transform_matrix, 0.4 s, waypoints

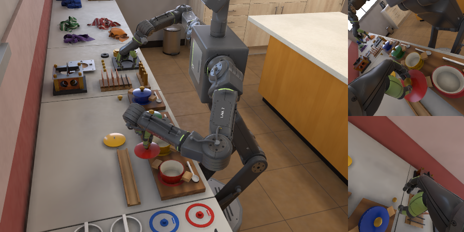R 383 -332 229, -1 0 -100, 100 0 -1, 42, tips 15 18 124, 23 75 125, 6 76 125, -10 40 66, -22 39 60. L 327 231 164, -1 2 -100, 30 96 1, 20, tips 15 -29 124, 24 -63 125, 6 -65 125, -10 -43 56, -22 -41 51. Base. Camera 402 1176 936, -15 -81 -56, -99 15 4
right matrix: -0.003 1.000 -0.013 0.383 1.000 0.003 0.003 -0.332 0.003 -0.013 -1.000 0.229; gripper: 0.042; thumb: 0.015 0.018 0.124; index: 0.023 0.075 0.125; middle: 0.006 0.076 0.125; ring: -0.010 0.040 0.066; little: -0.022 0.039 0.060
left matrix: -0.955 0.296 -0.009 0.327 0.296 0.955 0.018 0.231 0.014 0.014 -1.000 0.164; gripper: 0.020; thumb: 0.015 -0.029 0.124; index: 0.024 -0.063 0.125; middle: 0.006 -0.065 0.125; ring: -0.010 -0.043 0.056; little: -0.022 -0.041 0.051
base: 0.000 0.000 0.000

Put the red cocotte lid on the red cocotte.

right matrix: -0.003 1.000 -0.013 0.384 1.000 0.003 0.004 -0.332 0.005 -0.013 -1.000 0.229; index: 0.024 0.076 0.125; little: -0.021 0.039 0.060
left matrix: -0.955 0.296 -0.010 0.328 0.295 0.955 0.018 0.231 0.014 0.015 -1.000 0.165; gripper: 0.005; thumb: 0.017 -0.046 0.119; index: 0.022 -0.056 0.122; middle: 0.006 -0.055 0.121; little: -0.021 -0.041 0.052
base: -0.013 -0.003 0.151
